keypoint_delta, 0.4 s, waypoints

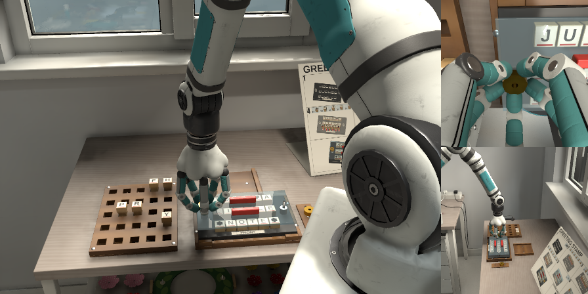R -39 553 749, 0 100 0, 65 0 -76, 20, tips 0 -18 146, 18 -7 147, 11 15 146, -11 14 145, -17 -6 146. Base. Camera 1350, 0 48 88, 100 1 0

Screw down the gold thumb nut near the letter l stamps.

R500500500493500499508500501t500499500i501500499m501501500r499501499l499500500 B500500500
